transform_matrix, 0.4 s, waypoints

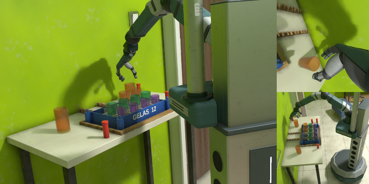R 724 231 134, 16 -34 -92, 62 76 -17, 67, tips 15 6 125, 22 88 126, 4 88 126. Base. Camera -848 504 411, 96 -19 -22, -22 -97 -8
matrix: -0.764 0.624 0.163 0.724 0.549 0.762 -0.344 0.231 -0.339 -0.173 -0.925 0.134; gripper: 0.067; thumb: 0.015 0.006 0.125; index: 0.022 0.088 0.126; middle: 0.004 0.088 0.126
base: 0.000 0.000 0.000

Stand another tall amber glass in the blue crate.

matrix: -0.762 0.626 0.164 0.722 0.550 0.760 -0.346 0.231 -0.341 -0.174 -0.924 0.091; thumb: 0.015 0.005 0.124
